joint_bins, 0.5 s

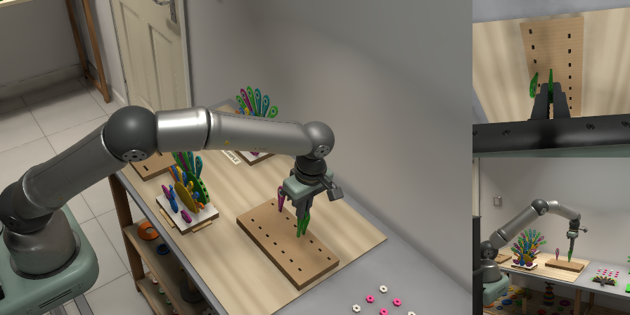R joints 50 45 31 70 -21 72 -109, 568 -333 156, 0 4 -100, -100 1 0, 5. Torso joints 463. Camera 12 -855 971, 43 62 -65, 82 -58 0

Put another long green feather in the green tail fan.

163 84 154 195 178 124 119 13 128
